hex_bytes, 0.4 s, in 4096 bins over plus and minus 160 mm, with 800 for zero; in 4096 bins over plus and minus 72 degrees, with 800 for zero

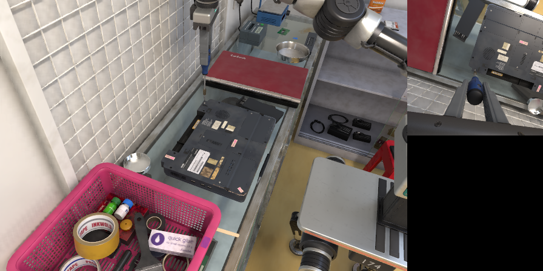R 22 508 880, 1 100 0, -23 1 -97, 31. Camera 724, 2 69 72, 100 -3 0

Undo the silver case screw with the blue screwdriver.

7FE7F78047FE806D13FF0
